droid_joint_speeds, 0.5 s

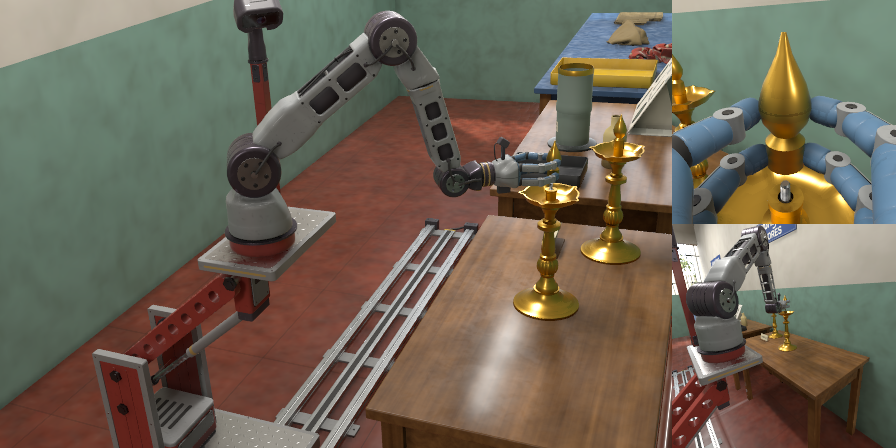R joints -32 46 118 -1 -75 89, 816 382 1130, 85 53 0, 53 -85 2, 29, tips 18 -21 146, 18 24 146, -18 19 146, -18 -18 146. Torso joints 540. Base. Camera 1136 -1491 1844, -40 82 -41, 91 41 -7

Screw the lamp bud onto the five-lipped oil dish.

[-0.01, 0.02, 0.01, 0.03, -0.03, 0.01, 0.89, 0.000, 0.000, 0.000, 0.000, 0.000, 0.000, 0.000, 0.000, 0.000, 0.000, 0.000, 0.000, 0.000, 0.000, 0.000, 0.000]
